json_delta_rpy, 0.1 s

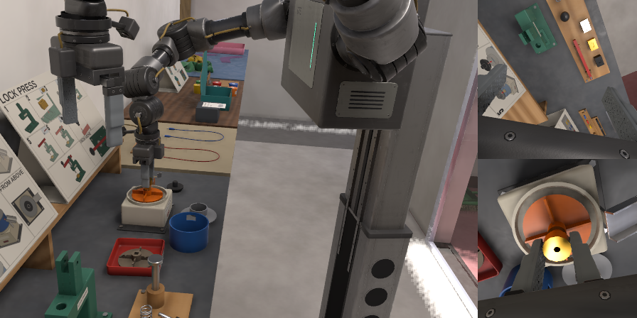R 487 -189 122, 0 0 -100, -25 -97 0, 29. L 532 341 468, 0 0 -100, -64 77 0, 110. Base. Camera 410 965 685, -14 -91 -39, -99 13 7

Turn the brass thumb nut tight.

{"right": {"position": {"x": -0.5, "y": -0.2, "z": -0.1}, "rotation": {"roll": 0.0, "pitch": 0.0, "yaw": -11.0}, "grip": 0.21}}
